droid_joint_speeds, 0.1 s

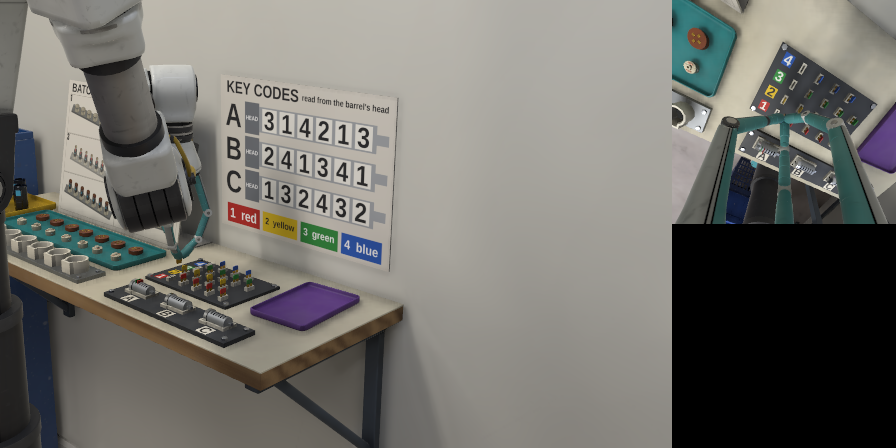R joints 25 -11 -49 84 12 -108 147, 473 128 58, 1 1 -100, -8 -100 -1, 0, tips 0 -6 199, 5 4 199, -5 4 198. Torso joints 526. Camera -488 -880 524, 79 55 -28, 58 -82 3

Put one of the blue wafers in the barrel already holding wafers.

[-0.35, 0.09, -0.15, 0.46, -0.17, -0.16, 0.12, 1.00, 0.000, 0.000, 0.000, 0.000, 0.000, 0.000, 0.000, 0.000, 0.000, 0.003]
